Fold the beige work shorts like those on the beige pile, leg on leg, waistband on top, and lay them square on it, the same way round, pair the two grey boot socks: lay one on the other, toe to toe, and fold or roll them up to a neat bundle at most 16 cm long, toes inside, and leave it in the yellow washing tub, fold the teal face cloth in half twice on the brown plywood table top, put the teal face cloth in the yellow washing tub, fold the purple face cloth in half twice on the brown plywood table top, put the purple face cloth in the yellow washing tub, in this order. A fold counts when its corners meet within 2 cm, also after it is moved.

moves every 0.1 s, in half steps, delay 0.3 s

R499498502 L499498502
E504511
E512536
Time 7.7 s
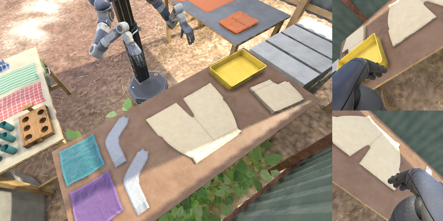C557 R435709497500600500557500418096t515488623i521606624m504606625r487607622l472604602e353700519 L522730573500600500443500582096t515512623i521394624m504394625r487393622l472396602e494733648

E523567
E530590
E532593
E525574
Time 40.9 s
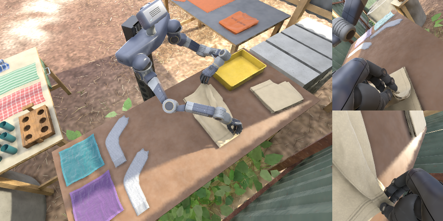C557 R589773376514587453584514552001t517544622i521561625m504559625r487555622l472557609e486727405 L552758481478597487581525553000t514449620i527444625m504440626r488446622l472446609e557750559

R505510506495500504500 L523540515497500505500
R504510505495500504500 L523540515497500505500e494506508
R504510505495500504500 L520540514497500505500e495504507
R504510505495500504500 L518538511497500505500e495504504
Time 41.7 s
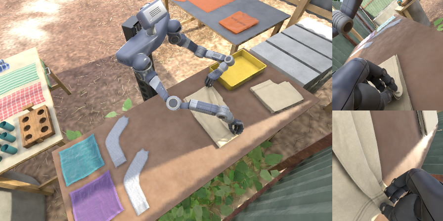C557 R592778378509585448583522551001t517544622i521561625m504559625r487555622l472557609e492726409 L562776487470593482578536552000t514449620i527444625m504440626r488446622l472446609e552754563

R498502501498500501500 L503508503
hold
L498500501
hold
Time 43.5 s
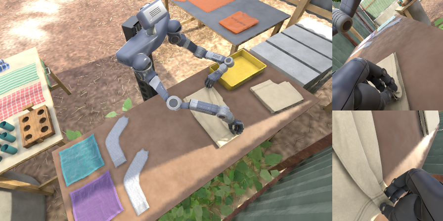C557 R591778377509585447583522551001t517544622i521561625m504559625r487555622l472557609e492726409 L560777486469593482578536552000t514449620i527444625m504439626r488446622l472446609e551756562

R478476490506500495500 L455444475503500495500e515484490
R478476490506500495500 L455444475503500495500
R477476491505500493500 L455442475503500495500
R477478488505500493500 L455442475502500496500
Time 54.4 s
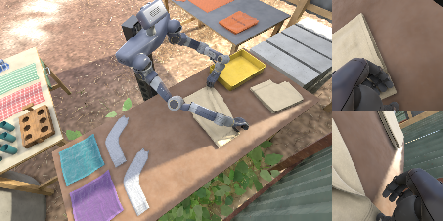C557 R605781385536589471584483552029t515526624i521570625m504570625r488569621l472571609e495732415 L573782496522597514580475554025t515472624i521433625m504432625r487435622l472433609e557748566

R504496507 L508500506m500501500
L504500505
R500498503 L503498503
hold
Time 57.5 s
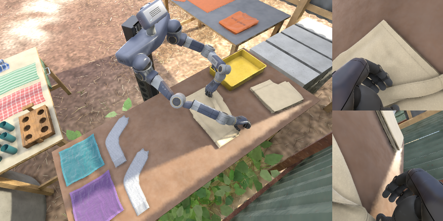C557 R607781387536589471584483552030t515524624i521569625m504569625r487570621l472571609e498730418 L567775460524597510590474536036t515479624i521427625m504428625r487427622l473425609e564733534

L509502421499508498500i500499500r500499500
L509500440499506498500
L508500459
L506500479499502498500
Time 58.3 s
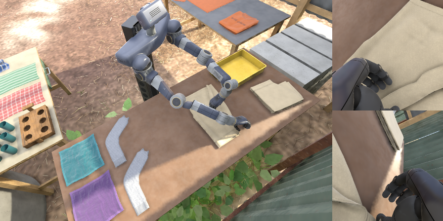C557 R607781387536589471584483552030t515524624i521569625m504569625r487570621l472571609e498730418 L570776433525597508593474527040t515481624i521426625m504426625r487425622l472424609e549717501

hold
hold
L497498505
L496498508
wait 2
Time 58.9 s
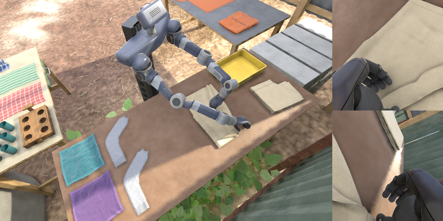C557 R607781387536589471584483552030t515524624i521569625m504569625r487570621l472571609e498730418 L570776433525597507593474527040t515481624i521426625m504426625r487425622l472424609e550717501

hold
L495500504
L495504507498498501500
L495508512498496501500
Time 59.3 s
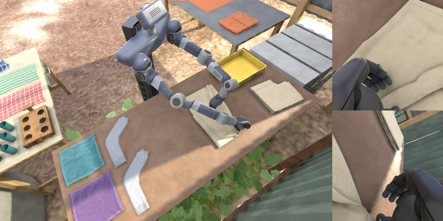C557 R607781387536589471584483552030t515524624i521569625m504569625r487570621l472571609e498730418 L570776434525597507593474527040t515481624i521426625m504426625r487425622l472424609e551718502

L493510516497496500500
L491512518497494500500
L493514519497492500500
L494514518496492501500
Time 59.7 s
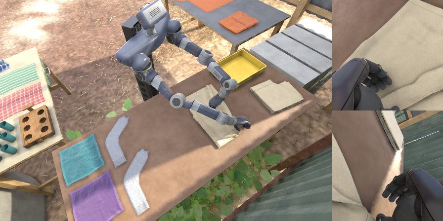C557 R607781387536589471584483552030t515524624i521569625m504569625r487570621l472571609e498730418 L570777435524597507592475529040t515481624i521426625m504426625r487425622l472424609e552720504

L499512517496494501500
L503510513
L509506511498498501500
L512504511
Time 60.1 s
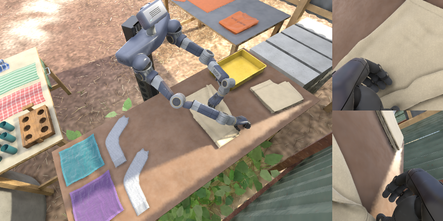C557 R607781387536589471584483552030t515524624i521569625m504569625r487570621l472571609e498730418 L569781438524597506591475535040t515481624i521426625m504426625r487425622l472424609e556726512

L515502511500500500500
L516500513
L517498514
L520498514
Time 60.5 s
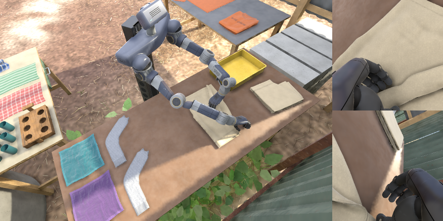C557 R607781387536589471584483552030t515524624i521569625m504569625r487570621l472571609e498730418 L571782440523597505590476536040t515481624i521426625m504426625r487425622l472424609e557727514

L523498515
L524498516
L524500516
L524500516
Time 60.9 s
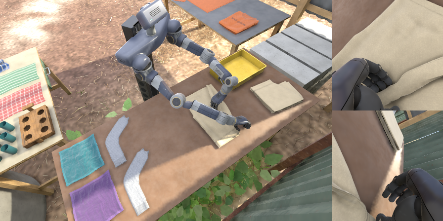C557 R607781387536589471584483552030t515524624i521569625m504569625r487570621l472571609e498730418 L575782442523597505590476536040t515481624i521425625m504426625r487425622l472424609e558727515

L524498516
L527498516
L527498516
L524498516
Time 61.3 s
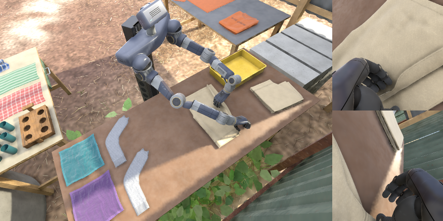C557 R607781387536589471584483552030t515524624i521569625m504569625r487570621l472571609e498730418 L582782446523597506590476536040t515481624i521425625m504426625r487425622l472424609e559725516

L523498517
L524498519
L527498519
L527498519
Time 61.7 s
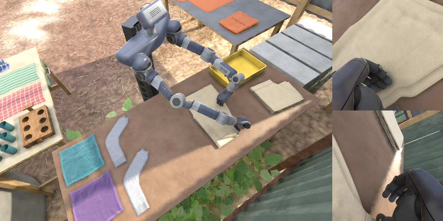C557 R607781387536589471584483552030t515524624i521569625m504569625r487570621l472571609e498730418 L587782449523597505590476536040t515481624i521425625m504426625r487425622l472424609e559723515

L524498519
L520498517
L517498517
L513492515
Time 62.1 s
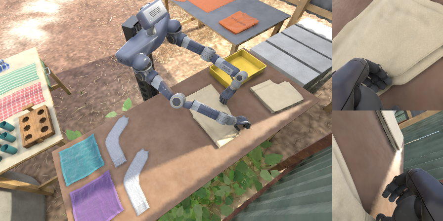C557 R607781387536589471584483552030t515524624i521569625m504569625r487570621l472571609e498730418 L595782452523597505590476536040t515481624i521425625m504426625r487425622l472424609e559720513

L506488513
L502488512499500498500
L501488510
L499490508
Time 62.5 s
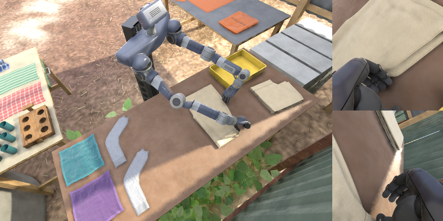C557 R607781387536589471584483552030t515524624i521569625m504569625r487570621l472571609e498730418 L598781455524597505590476536040t515481624i521425625m504426625r487425622l472424609e558717511

L497492505
hold
hold
hold
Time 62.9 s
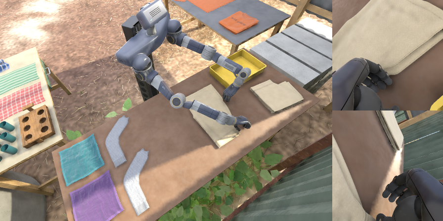C557 R607781387536589471584483552030t515524624i521569625m504569625r487570621l472571609e498730418 L599780456524597505590476536040t515481624i521425625m504426625r487425622l472424609e559717513

L495498504
Rt500499500i500501500m500501500r500501500l500501500
R495496504 L495494504500498500500
R495492504m500501500 L497492503500494500500m500499500l500499500
R495488504500502500500 L497486503498490501500
R495484507501504502500t500499500i500501500m500501500r500501500l500501500 L497480503498488501500t500501500r500499500
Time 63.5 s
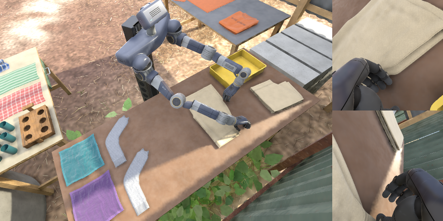C557 R607781387536589471584483552031t515524624i521569625m504569625r487570621l472572609e498730418 L599779456524597505590476536040t515481624i521425625m504426625r487425622l472424609e559717512

R494480508501504502500 L497474505496482501500
R494474508503504500500t500498500i500502500m500502500r500502500l500502500 L495468504496476501500i500499500m500499500l500499500e522508542
R494472508503504500500 L497468505496472501500e521504540
R495474510504504502500i500502500m500502500l501502500 L497468503494472502500t501501500r500499500l500499500
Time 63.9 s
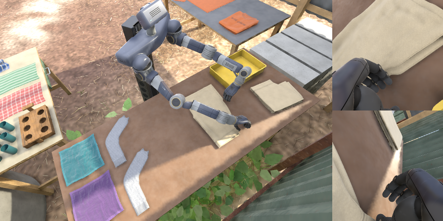C557 R607779387535589471585483550032t515523624i521570625m504570625r487571621l472573609e497730416 L600776455523597506587477543041t514481624i521425625m504425625r487425622l472423609e562718517

R495478510504506502500m500501500r500501500 L497474503494470502500
R495480512504508502500t500498500m500501500r500501500l500502500 L498482501494470502500t500502500i500499500m500499500l500499500
R495484512505510503500r500501500l500501500 L500488503494468502500
R495488512508512504500i500501500m500501500r500502500l500501500 L500492503494468502500i500499500r500499500l500499500
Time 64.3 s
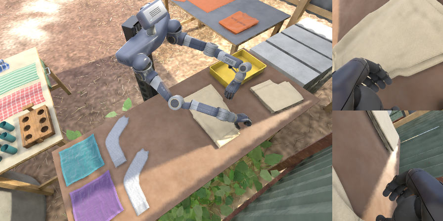C557 R607773389533590472587482547036t515522624i521572625m504572625r487573621l473575609e495730414 L599769455520598507576480562042t515482624i521425625m504424625r487424622l472422609e566720526

R495488512508514504500m500501500l500501500e496490493 L501492502494468502500
R492488512507514505500t501498500i500502500m500502500l500502500 L503494500494466502500t500501500i500499500m500499500r500499500l500499500
R492486512508514504500r500501500 L506494500494466500500
R493486516508514504500i500502500m500502500r500501500 L506494500493466501500i500499500r500499500l500499500
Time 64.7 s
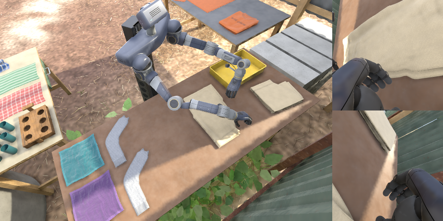C557 R606771391529592474591482538038t514520624i521573625m504573625r487574621l473576609e493729412 L600767456517598507560484579045t515483624i521424625m504423625r487423622l472421609e567724533

R493488516508514504500m500501500r500501500l500501500 L507494502494466502500e503506521
R492490515508512504500t500498500i500501500m500501500r500502500l500501500 L510494502494468502500t500501500i500499500m500499500r500499500l500499500
R490490516508512504500i500501500m500501500l500501500 L511496501494468502500
R491490518508514504500i500501500m500502500l500502500 L513496500494466502500t500501500i500499500m500499500r500499500l500499500
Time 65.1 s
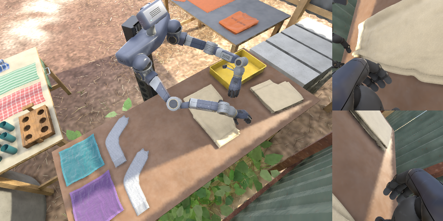C557 R605769394523594477595483527042t515519624i521575625m504576625r487576621l473578609e492728410 L601766455513599507537489592046t515484624i521423625m504422625r487422622l472420609e568727539

R491490518510514505500i500501500m500501500r500501500 L513494500493466501500
R490492519510514505500t500498500i500502500m500501500r500502500l500502500 L513496500494468500500t500501500i500499500m500499500r500498500l500499500
R490492522507514505500m500501500 L514498498496468501500
R490494522507512505500i500502500m500502500l500501500 L517496499494466502500t500502500i500498500m500499500l501499500
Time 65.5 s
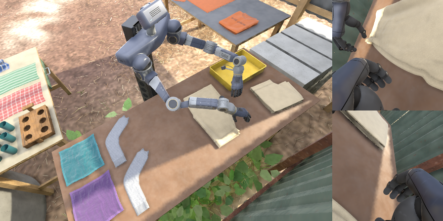C557 R603767397519596481597484516045t515517624i521577625m504577625r487577621l472580609e492728409 L604765455510599506513493599048t515485624i521422625m504421625r487421622l472419609e567729543

R490492522508512504500 L518496500494466502500
R488492520508514504500t500498500i500501500r500501500l500501500 L518496500494466502500m500499500l500499500e502496506
R487494522508514504500m500501500 L520498499494466500500
R488496523508514504500i500502500m500501500r500502500l500502500 L520496499494468500500t500501500m500499500r501499500l500499500
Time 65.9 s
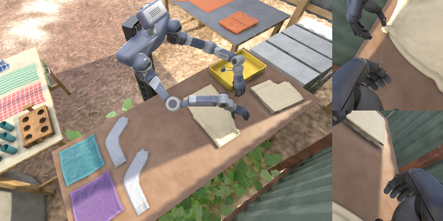C557 R602766401514598484599487507048t515515624i521578625m504578625r487579621l472581609e491727409 L607765454508600504491497600050t515486624i521421625m504421625r487420622l472418609e567730545

R488496523508514504500 L520498499494468502500
R487496524510512505500t500499500m500502500r500502500l500502500 L523498499494468502500i500499500m500499500r500499500l500499500
R487496524508512504500m500501500 L523498499496468501500
R488496523505512503500t500498500i500501500m500501500 L520498499496472501500t500501500r500499500
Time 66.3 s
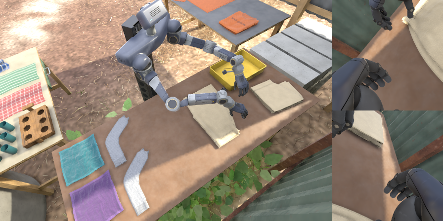C557 R599765407509599490599490494052t515514624i521580625m504580625r487580621l472583609e491728409 L613764454506600501463501593052t515487624i521420625m504420625r488419622l472417609e567730546

R490498519505508503500 L514498498496478501500
R492498515505506503500 L510498499497482500500
R493498511504504502500 L507498499497488500500
R495498507501502502500 L504498502497492500500
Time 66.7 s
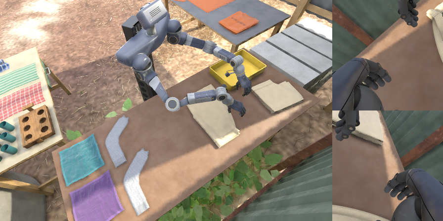C557 R597764412506600495599493485054t515512624i521581625m504581625r487582621l472584609e491728409 L618764453504600498443504582054t515488624i521419625m504419625r488418622l472416609e567730545

hold
hold
R498498501
hold
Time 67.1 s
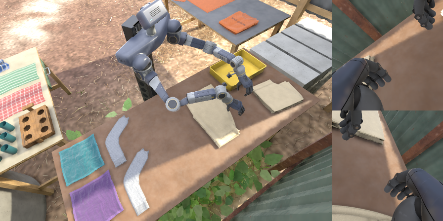C557 R596764413505600497598495482055t515512624i521582625m504581625r487582621l472584609e491728409 L619764453504600497437505577054t514488624i521419625m504419625r488418622l472416609e567731544

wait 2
R498498501 L499498498
R500498500
L499498498
hold
L497498500
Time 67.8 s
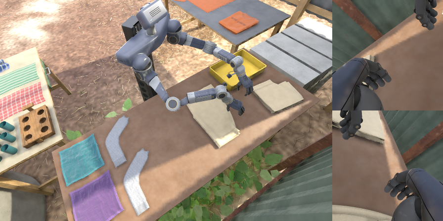C557 R596764413504600497598495482055t515512624i521582625m504581625r487582621l472584609e491728409 L620764453504600497436505577054t514488624i521419625m504419625r488418622l472416609e567730544

hold
B501501497
B503505486
B506510471
B509515457
B511519446
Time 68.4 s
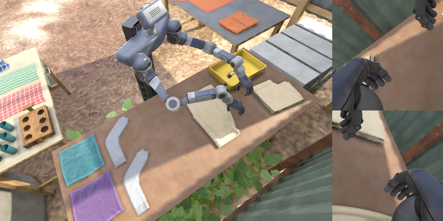C557 R596764413504600497598495482055t515512624i521582625m504581625r487582621l472584609e491728409 L619764452504600497437505577054t514488624i521419625m504419625r488418622l472416609e567730544

B513523437
B515525431
B516525428
B516524429
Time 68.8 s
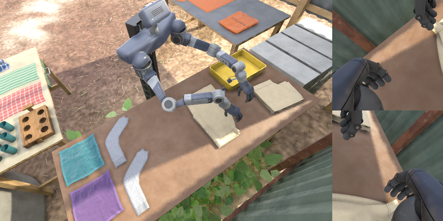C557 R587764397504600497595495468055t515512624i521582625m504581625r487582621l472584609e481728409 L616764433503600496449505586054t514488624i521419625m504419625r488418622l472416609e579730528

R497500501 B514522434
B512520441
B510517451
B508513464
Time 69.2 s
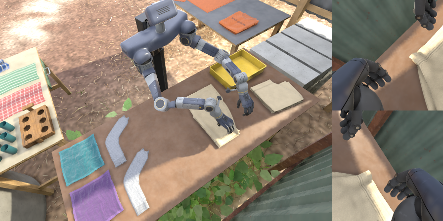C557 R572764379503600496587495451055t515512624i521582625m504581625r487582621l472584609e471728410 L607764409503600496466505594054t514488624i521419625m504419625r488418622l472416609e588730512

B505507479
hold
hold
hold
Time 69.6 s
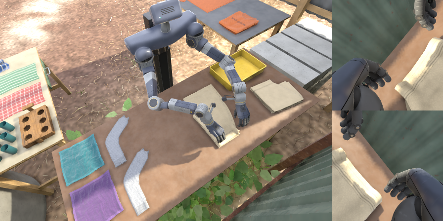C557 R557764367502600495578495438055t515512624i521582625m504581625r487582621l472584609e462728413 L596764391502600495480505598054t515488624i521419625m504419625r488418622l472416609e593730496

hold
hold
hold
hold
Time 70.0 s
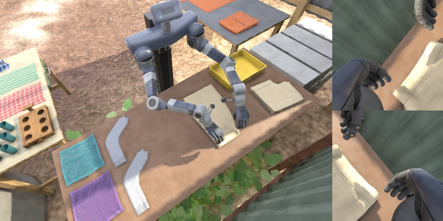C557 R555764366502600495578495437055t515512624i521582625m504581625r487582621l472584609e462728413 L595764389502600495482505598054t515488624i521419625m504419625r488418622l472416609e593730494

hold
E504500
E523500
E548500
E567500
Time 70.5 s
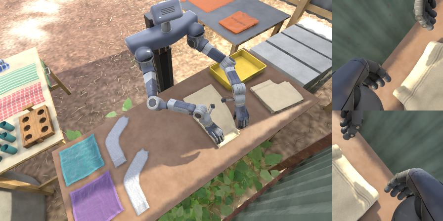C557 R556764366502600495578495437055t515512624i521582625m504581625r487582621l472584609e462728413 L595764389502600495482505598054t515488624i521419625m504419625r488418622l472416609e593730494

E565500
E544500
hold
hold
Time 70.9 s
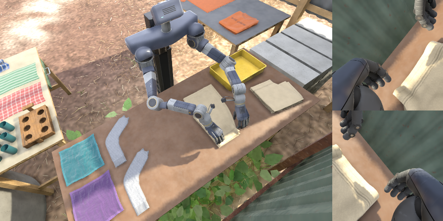C557 R556764366502600495578495437055t515512624i521582625m504581625r487582621l472584609e462728413 L595764389502600495482505598054t515488624i521419625m504419625r488418622l472416609e593730494

hold
hold
hold
hold
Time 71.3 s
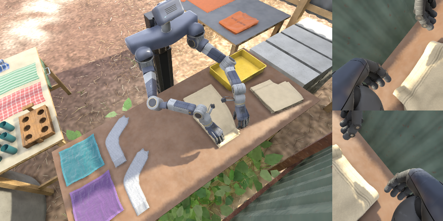C557 R556764366502600495578495437055t515512624i521582625m504581625r487582621l472584609e462728413 L595764389502600495482505598054t515488624i521419625m504419625r488418622l472416609e593730494

R503500500 L498500499
R508502499501502498500 L501502496500498503500
R518506497505504497500 L500504490501496506500
R525508494507506498500 L501506486501494506500
R529512493505506497500 L504510483499492507500
R529514492507506495500 L504514483499492507500
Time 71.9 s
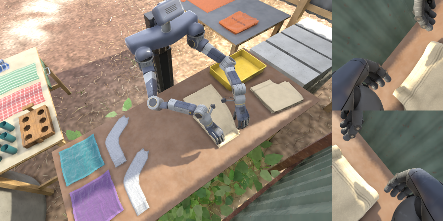C557 R557765366503600496577495436055t515512624i521582625m504581625r487582621l472584609e464728414 L596765388501600496480504598054t515488624i521419625m504419625r488418622l472416609e592730493

R525518494509506495500 L502518484499492507500
R522518495508508496500 L501518486498492509500
R519520495507508495500 L502520488500490510500
R515520497507506495500 L502522491501492508500
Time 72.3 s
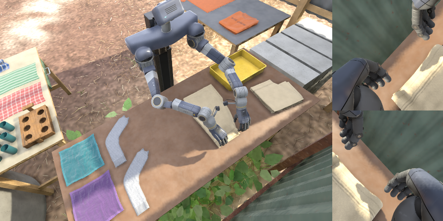C557 R564768364506600502574497433055t515512624i521582625m504581625r487582621l472584609e472726416 L596768384495600496475503597054t515488624i521419625m504419625r488418622l472416609e589729489

R507524498507506495500 L501524496501492506500
R502524497505506497500 L500524497499494504500
R500526500 L500526497499496504500
R499528502 L500528500
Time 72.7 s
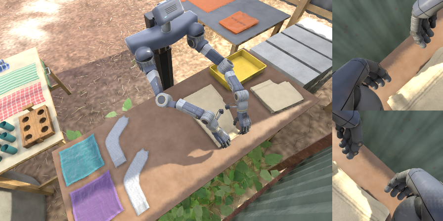C557 R568773363509599508570499429055t515512624i521582625m504581625r487582621l472584609e478726418 L597773381489599495469501595054t515488624i521419625m504419625r488418622l472416609e587730486

R499530502 L500530500
R499528502 L499528502
R499518502 L499520502
R498510503 L498510503
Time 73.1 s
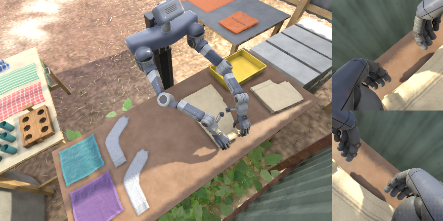C557 R569779362510599510569500427055t515512624i521582625m504581625r487582621l472584609e480728419 L597779380486599495466500594054t515488624i521419625m504419625r488418622l472416609e585732486

L498504503
R498500503
hold
R498498503
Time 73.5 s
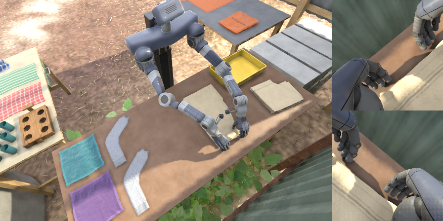C557 R569783362510599510569500427055t515512624i521582625m504581625r487582621l472584609e480729420 L597783380486599495466500594054t515488624i521419625m504419625r488418622l472416609e584733485

Rt500500501
R498500503 L499500504
R498502503 L499504504
R498502503t501501500 L499506502
L499506502
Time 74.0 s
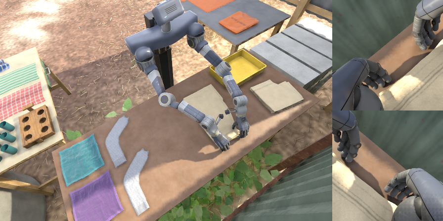C557 R569783362510599509569500427055t515511624i521582625m504581625r487582621l472584609e481729420 L597784380487599495466500594054t515488624i521419625m504419625r488418622l472416609e584733486

R498502503 L498504503
L498506503t500500501
R498502503
L498506503t501500501
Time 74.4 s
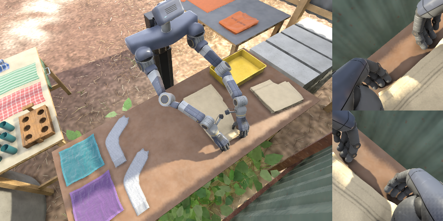C557 R569784362510599510569500427054t515512625i521582625m504581625r487582621l472584609e481729421 L597784380487599495466500594054t515488624i521419625m504419625r488418622l472416609e583734485

R499504502
Rt500499500 L498508503
hold
R498504503
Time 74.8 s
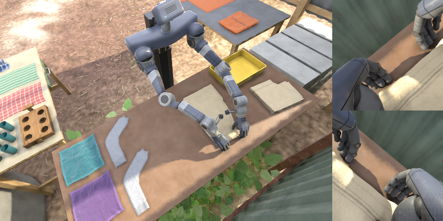C557 R569784362510599510569500427054t515513625i521582625m504581625r487582621l472584609e481729421 L597784380487599495466500594054t515488625i521419625m504419625r488418622l472416609e583733485

hold
L498506503t500500499
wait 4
R499504502502500501500 L498506503500500500500
R499504502506500502500 L498506503502500501500
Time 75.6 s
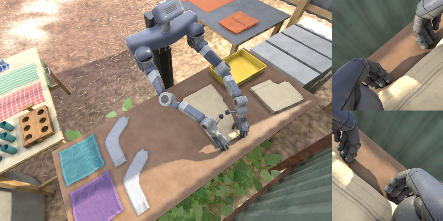C557 R569784362510599510569500427054t515512624i521582625m504581625r487582621l472584609e481729421 L597785380487599495466500594054t515488624i521419625m504419625r488418622l472416609e583733485

Lt500500501
hold
Lm501499500
Rt501503500i500497500m500498500r500497500l500497500 Lt500497500i500503500m501502500r500503500l500503500
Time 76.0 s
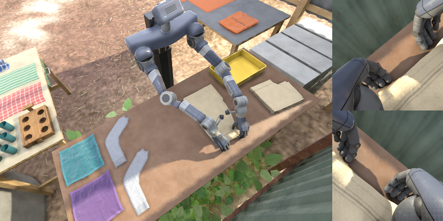C557 R569784362509599512569503428054t515512624i521582625m504581625r487582621l472584609e483728421 L597785380486599496466499594054t515488624i521419625m504419625r488418622l472416609e583733485

R495504503t501507500i500496500r500494500l500494500 L496506505t500493500i499504500m500502500r500506500l500506500
R493504505t501517498i499492499m500495499l500494500 L495506506t501484498i499508499m500505499r500506500
R492504507t502529494i499486498m500492499r500496500l500496500 Lt502472494i499514498m500508498r500505500l500504500
R495504506t502531491i499484497m500490498r500496500l500496500 L498506506t504461487i500520495m500512497r500505500l500504500
R495504503t502529490i500483497m501489498r500493500l500494500 L498506506t503469489i500518496m500512498r500506500l500506500
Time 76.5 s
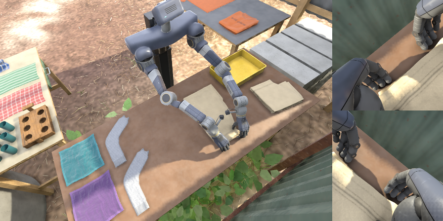C557 R569784362509599512569503428052t515513624i521579625m504580625r487579621l472581609e483728421 L597785380486599496466499594051t515487624i521421625m504420625r488421622l472419610e583733485

R493502505t501513496i500490498m501491499r500491500l500492500 L497506507t501487496i500510498m500510499r500508500l500508500
R492504507t500499502i500496500m500494500r500491500l500492500 L495506509t499499501i500505500m500506500r500509500l500508500
R492504507t499495503i500498500l500493500 L497506510t499502502m500504500l500507500
R492504507t499491504i500500501m500499501l501498500 L497506510t498506503i500502500m500502500l500502500
